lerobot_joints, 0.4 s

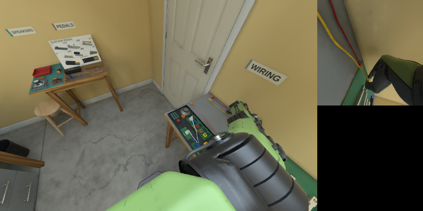R joints 11 55 21 -77 49, 73 -743 58, -78 17 -60, -21 -98 0, 4, tips 15 34 124, 15 60 126, 7 45 63, -10 43 55. Torso joints 774. Base. Head -29 52. Camera 116 -37 721, 55 -30 -78, -48 -88 0
{"j1.pos": 11.1, "j2.pos": 54.7, "j3.pos": 20.8, "j4.pos": -77.2, "j5.pos": 48.7, "grip.pos": 4, "thumb_x.pos": 15.2, "thumb_y.pos": 33.9, "thumb_z.pos": 123.8, "index_x.pos": 15.4, "index_y.pos": 59.9, "index_z.pos": 126.2, "middle_x.pos": 6.7, "middle_y.pos": 45.3, "middle_z.pos": 62.7, "ring_x.pos": -10.1, "ring_y.pos": 42.8, "ring_z.pos": 55.3, "t1.pos": 774.3, "forward.pos": 0.0, "left.pos": 0.0, "turn_left.pos": 0.0, "pan.pos": -28.6, "tilt.pos": 51.5}

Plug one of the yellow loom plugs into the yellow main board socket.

{"j1.pos": 6.8, "j2.pos": 54.8, "j3.pos": 27.2, "j4.pos": -78.0, "j5.pos": 49.8, "grip.pos": 0, "thumb_x.pos": 16.3, "thumb_y.pos": 45.0, "thumb_z.pos": 120.8, "index_x.pos": 18.3, "index_y.pos": 45.9, "index_z.pos": 122.0, "middle_x.pos": 6.7, "middle_y.pos": 45.3, "middle_z.pos": 62.6, "ring_x.pos": -10.1, "ring_y.pos": 42.8, "ring_z.pos": 55.3, "t1.pos": 774.1, "forward.pos": 0.0, "left.pos": 0.0, "turn_left.pos": 0.0, "pan.pos": -28.6, "tilt.pos": 51.5}
